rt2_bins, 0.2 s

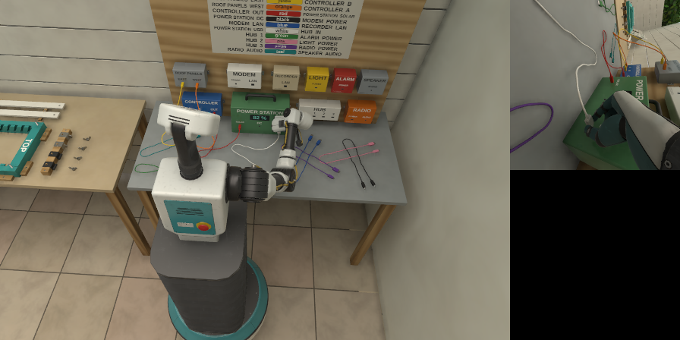R 619 -285 895, 61 -4 -79, -5 100 -9, 3, tips 20 36 124, 15 63 126, 7 44 64, -10 43 57, -22 41 52. Base. Camera -605 -218 2168, 60 3 -80, 6 -100 1

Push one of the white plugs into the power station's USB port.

0 128 128 128 128 128 128 255 128 128 128 128 128 128 128 128 128 128 128 128 128 128 128 128 128 128
